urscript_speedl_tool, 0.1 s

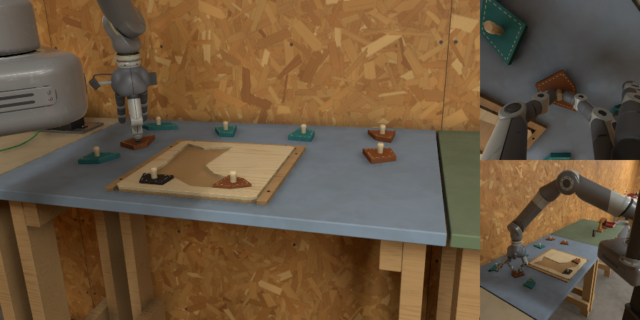R -290 329 1283, -2 100 6, -27 -6 96, 10, tips 0 -19 175, 30 115 165, 0 14 177, -30 115 165. Base. Camera 366, -1 31 95, 100 5 0

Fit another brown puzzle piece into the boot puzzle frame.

speedl(in_tool([0.000, 0.000, 0.000, 0.00, 0.00, 0.00]), a=5)
rq_move(255)
set_thumb([0.000, 0.000, 0.000])
set_index([0.000, -0.015, 0.008])
set_middle([0.000, 0.000, 0.000])
set_ring([0.000, -0.015, 0.008])
set_base([0.000, 0.000, 0.00])
